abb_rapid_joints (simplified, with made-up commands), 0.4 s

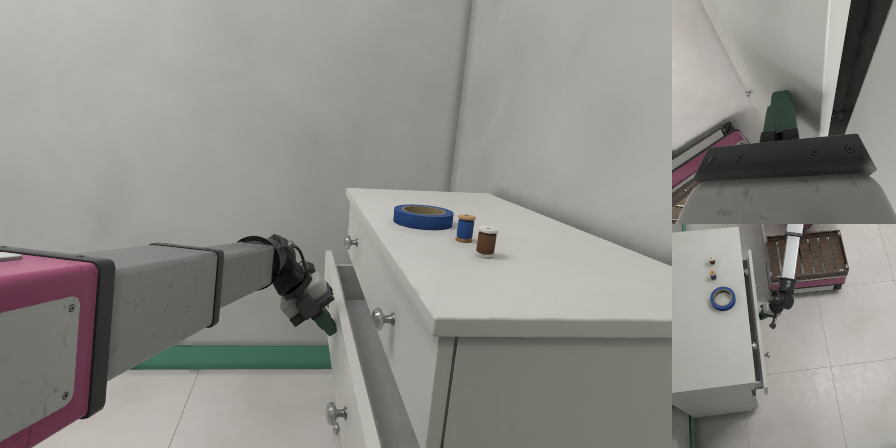R joints 15 78 174 200 -40 -71 -4, 802 -350 97, 0 -63 -78, 0 -78 63, 0. Camera 31 -275 501, 97 -10 -24, -9 -99 5
MoveAbsJ [15.3,77.6,174.0,199.9,-40.0,-70.5,-3.7], v10, fine, tool0;
g_MoveTo 0.0;

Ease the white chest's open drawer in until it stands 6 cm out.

MoveAbsJ [13.4,78.2,170.3,195.9,-41.0,-72.4,-2.7], v80, fine, tool0;
g_MoveTo 29.0;
